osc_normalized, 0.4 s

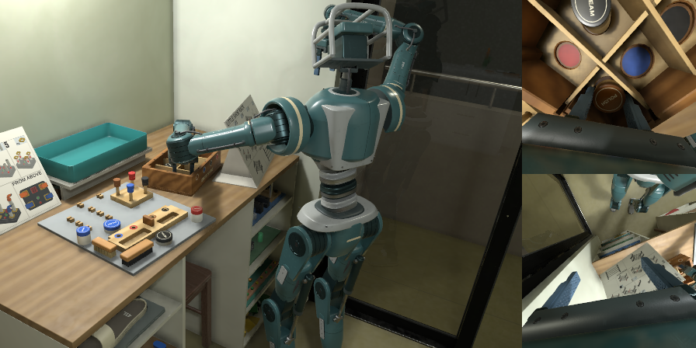R 329 -172 472, 0 1 -100, -34 94 1, 110. L 474 359 47, 0 0 -100, -32 -95 0, 52. Base. Camera -1042 1043 869, 74 -51 -43, -54 -84 7

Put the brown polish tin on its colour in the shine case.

[0.000, 0.000, 0.000, 0.000, 0.000, 0.000, -1.00, -0.002, 0.004, -0.085, 0.000, 0.000, 0.000, 0.24, 0.000, 0.000, 0.000]
